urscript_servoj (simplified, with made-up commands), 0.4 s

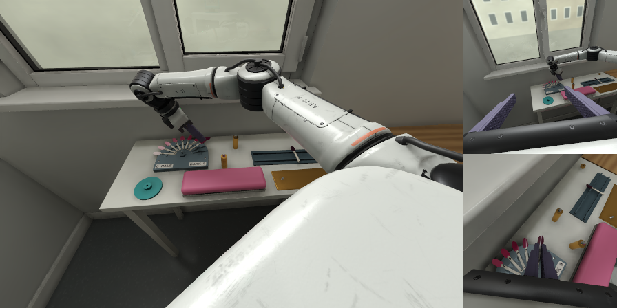R joints 94 16 -103 55 -99 103 134, 584 -265 80, -7 -47 -88, -99 13 1, 6. L joints 25 52 48 144 -71 94 17, 328 238 366, 70 -64 -33, -67 -74 2, 128. Torso joints 278. Base. Head -40 45. Camera 133 -51 470, 55 -45 -71, -64 -77 0
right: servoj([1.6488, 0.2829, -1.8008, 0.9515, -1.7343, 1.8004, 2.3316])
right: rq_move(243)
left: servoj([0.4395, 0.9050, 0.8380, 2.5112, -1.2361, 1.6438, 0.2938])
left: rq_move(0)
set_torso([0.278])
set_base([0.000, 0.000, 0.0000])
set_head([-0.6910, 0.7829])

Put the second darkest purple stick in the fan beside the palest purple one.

right: servoj([1.5909, 0.2522, -1.8138, 0.8651, -1.7631, 1.7321, 2.3009])
right: rq_move(255)
left: servoj([0.4400, 0.9044, 0.8380, 2.5105, -1.2354, 1.6436, 0.2927])
set_base([0.000, 0.000, -0.0001])
set_head([-0.6888, 0.7823])
